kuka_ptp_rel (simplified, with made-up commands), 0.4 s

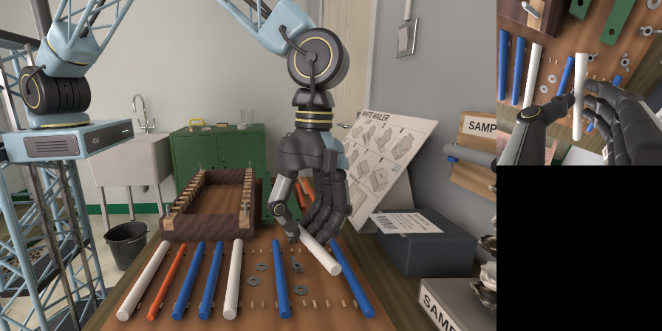R joints 29 50 -3 83 -2 50 -43, 701 -409 87, -8 -3 -100, 97 23 -9, 14, tips 0 -19 176, 30 18 177, 0 18 177, -30 18 178. Torso joints 566. Camera 595 -820 322, 3 96 -27, 100 -4 -5

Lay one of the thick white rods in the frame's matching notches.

PTP_REL {A1 -7.44, A2 -10.21, A3 -1.48, A4 15.98, A5 -14.86, A6 -2.12, A7 -10.19}
GRIP(0.0)
